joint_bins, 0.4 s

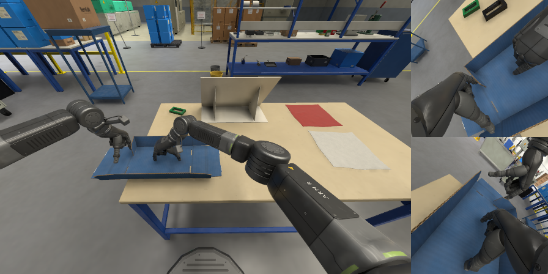R joints 77 -6 -80 52 92 -58 -42, 509 183 14, 1 2 -100, -2 100 2, 70, tips 16 -13 122, 15 100 125, 6 44 74, -10 40 66, -21 39 59. L joints 92 63 -90 94 80 -75 33, 494 352 73, -37 0 -93, -93 -1 37, 71, tips 15 12 123, 15 -105 124, 6 -44 74, -10 -40 67, -21 -39 60. Torso joints 241. Base. Head 0 39. Camera 118 1 534, 72 0 -69, 0 -100 0

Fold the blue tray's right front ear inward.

128 128 128 128 128 128 128 145 128 128 128 128 128 128 128 128 128 128 128 128 128 128 128 127 112 130 122 125 126 138 187 128 128 128 128 128 128 128 128 128 128 128 128 128 128 128 128 128 128 128 128 128
